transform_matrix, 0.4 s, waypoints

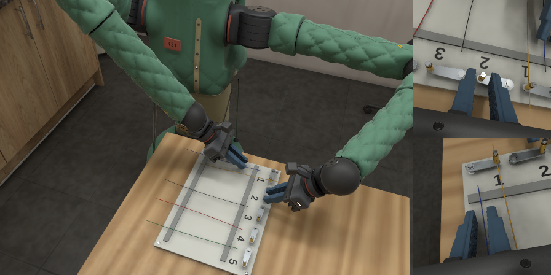R 550 283 829, 8 76 -64, 99 -10 0, 14. L 662 375 843, -9 -70 -71, -99 13 0, 18. Base. Camera 1289 333 1679, -68 -15 -71, -22 98 1
right matrix: 0.064 0.995 0.079 0.550 0.640 -0.101 0.762 0.283 0.766 0.002 -0.643 0.829; gripper: 0.014
left matrix: -0.096 -0.991 -0.094 0.662 -0.700 0.134 -0.702 0.375 0.708 -0.001 -0.706 0.843; gripper: 0.018
base: 0.000 0.000 0.000

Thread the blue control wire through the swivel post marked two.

right matrix: 0.064 0.995 0.079 0.550 0.640 -0.102 0.762 0.284 0.766 0.002 -0.643 0.822
left matrix: -0.095 -0.991 -0.093 0.661 -0.700 0.133 -0.702 0.368 0.708 -0.002 -0.706 0.838
